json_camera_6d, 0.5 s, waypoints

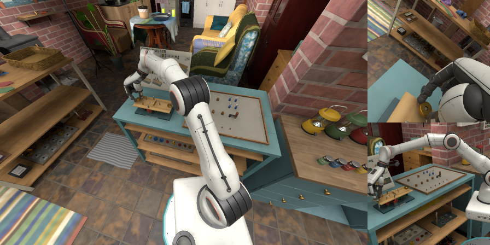R -313 -168 836, 1 63 77, -98 -16 15, 0, tips 3 52 177, 39 82 178, 9 63 98, -14 59 88, -30 57 80. Base. Head -6 51. Camera 645, 0 -62 -78
{"arm": {"position": [-0.313, -0.168, 0.836], "rotation": [-0.220, 0.756, -0.617, -0.975, -0.164, 0.147], "gripper": 0.000, "thumb": [0.003, 0.052, 0.177], "index": [0.039, 0.082, 0.178], "middle": [0.009, 0.063, 0.098], "ring": [-0.014, 0.059, 0.088], "little": [-0.030, 0.057, 0.080]}, "base": [0.000, 0.000, 0.000], "head": [-0.100, 0.896]}

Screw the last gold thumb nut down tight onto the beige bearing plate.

{"arm": {"position": [-0.313, -0.168, 0.836], "rotation": [-0.220, 0.756, -0.616, -0.975, -0.164, 0.147], "gripper": 0.000, "thumb": [0.021, 0.054, 0.175], "index": [0.027, 0.081, 0.175], "middle": [0.009, 0.063, 0.098], "ring": [-0.014, 0.059, 0.087], "little": [-0.030, 0.057, 0.080]}, "base": [0.000, 0.000, 0.000], "head": [-0.101, 0.895]}
